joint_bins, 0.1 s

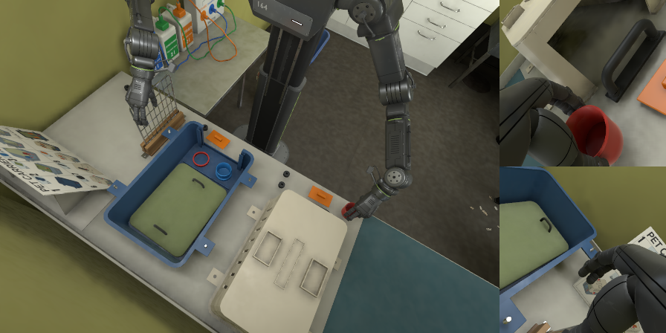R joints 37 55 -53 111 41 -60 36, 512 -220 250, -2 1 -100, 97 26 -2, 67, tips 13 -1 104, 20 79 105, 6 79 105, -8 34 55, -18 33 50. L joints -18 41 18 68 83 -47 -64, 341 532 64, 0 0 -100, -97 26 0, 52, tips 13 -8 105, 20 -72 106, 5 -73 105, -8 -34 51, -18 -33 45. Torso joints 924. Base. Camera 818 240 903, -44 -13 -89, -50 85 12

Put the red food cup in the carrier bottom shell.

128 128 128 128 128 128 128 213 128 128 128 128 128 128 128 128 128 128 128 128 128 128 128 118 131 131 152 118 127 150 118 128 128 128 128 128 128 128 128 128 128 128 128 128 128 127 128 128 128 128
